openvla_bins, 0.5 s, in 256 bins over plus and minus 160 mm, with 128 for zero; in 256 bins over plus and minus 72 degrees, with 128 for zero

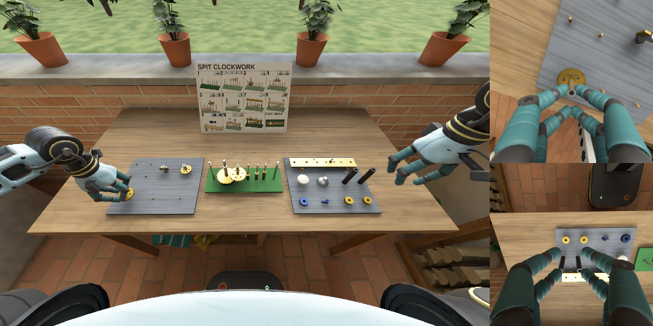R 407 30 414, 0 62 79, -100 0 0, 29, tips 19 -22 131, 19 22 131, -19 22 131, -19 -22 131. L -399 97 519, 0 61 79, 92 -31 24, 6, tips 19 11 131, 19 -11 131, -19 -6 130, -19 5 130. Base. Head 0 52. Camera 551, 0 -62 -79

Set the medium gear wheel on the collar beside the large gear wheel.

128 128 128 128 128 128 66 128 128 128 128 128 128 128 128 128 128 128 128 208 98 114 128 125 125 0 128 128 128 128 128 128 128 128 128 128 128 128 128 128 128 128 128
